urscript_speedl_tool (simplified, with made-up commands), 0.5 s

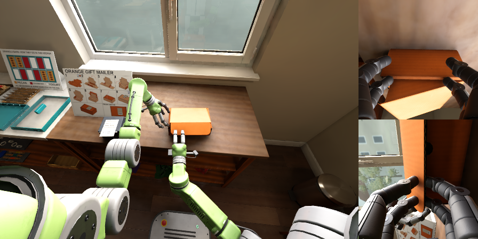R -1 616 409, -1 6 100, 0 100 -6, 0, tips 18 -6 146, 18 10 146, -18 10 146, -18 -7 146. L -82 628 518, 43 90 0, 0 0 100, 84, tips 18 50 146, 18 -50 147, -18 -50 146, -18 50 147. Base. Head 5 51. Camera 710, 0 78 63, 100 0 0

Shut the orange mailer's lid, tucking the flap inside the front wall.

right: speedl(in_tool([0.000, -0.062, 0.003, 0.00, 0.00, 0.00]), a=5)
right: rq_move(255)
right: set_thumb([0.000, -0.002, 0.000])
right: set_index([0.000, 0.000, 0.000])
right: set_middle([0.000, 0.000, 0.000])
right: set_ring([0.000, 0.000, 0.000])
left: speedl(in_tool([0.000, 0.000, 0.000, 0.00, 0.00, 0.00]), a=5)
left: rq_move(85)
left: set_thumb([0.000, 0.000, 0.000])
left: set_index([0.000, 0.000, 0.000])
left: set_middle([0.000, 0.000, 0.000])
left: set_ring([0.000, 0.000, 0.000])
set_base([0.000, 0.000, 0.000])
set_head([0.00, 0.00])
